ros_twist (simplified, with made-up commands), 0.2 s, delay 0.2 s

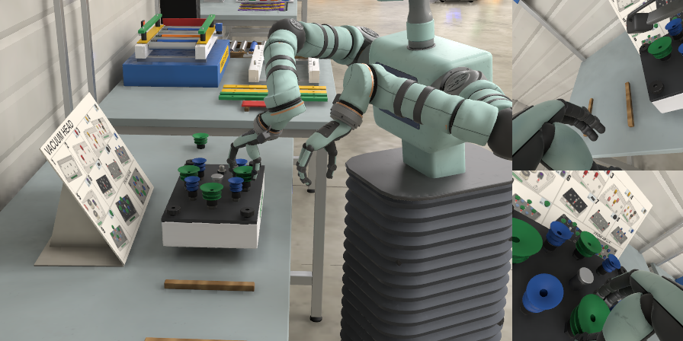R 532 51 145, 0 0 -100, 52 -85 0, 33, tips 13 16 104, 21 61 105, 6 61 105. L 472 290 218, 0 0 -100, -99 -17 0, 43, tips 13 -11 104, 20 -67 105, 5 -67 105. Base. Camera 1085 1460 750, -35 -86 -37, -92 38 0

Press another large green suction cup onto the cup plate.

right_twist: {linear: {x: 0.001, y: 0.001, z: -0.024}, angular: {x: 0.00, y: 0.00, z: 0.00}}
right_gripper: {position: 0.018}
right_thumb: {thumb_x: 0.000, thumb_y: 0.000, thumb_z: 0.000}
right_index: {index_x: 0.000, index_y: 0.000, index_z: 0.000}
right_middle: {middle_x: 0.000, middle_y: 0.000, middle_z: 0.000}
left_twist: {linear: {x: 0.000, y: 0.000, z: 0.000}, angular: {x: 0.00, y: 0.00, z: 0.00}}
left_gripper: {position: 0.043}
left_thumb: {thumb_x: 0.000, thumb_y: 0.000, thumb_z: 0.000}
left_index: {index_x: 0.000, index_y: 0.000, index_z: 0.000}
left_middle: {middle_x: 0.000, middle_y: 0.000, middle_z: 0.000}
cmd_vel: {linear: {x: 0.000, y: 0.000}, angular: {z: 0.00}}
